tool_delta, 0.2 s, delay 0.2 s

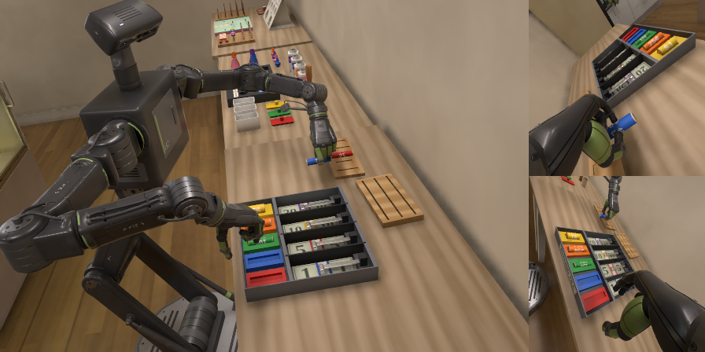R -135 665 780, 1 100 0, 73 0 68, 59, tips 15 10 124, 24 84 125, 7 84 126, -10 40 66, -21 39 59. L 83 771 1275, -1 100 0, -9 0 100, 8, tips 18 -30 107, 18 -62 108, 6 -45 63, -10 -42 55, -22 -42 51. Base. Camera 847, -7 53 84, 99 12 0

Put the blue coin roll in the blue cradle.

R500500500500500500499t500500500i500500500m500500500r500500500l500500500 L553412503501501499492t501488494i502511494m500500500r499500500l500500500 B500500500
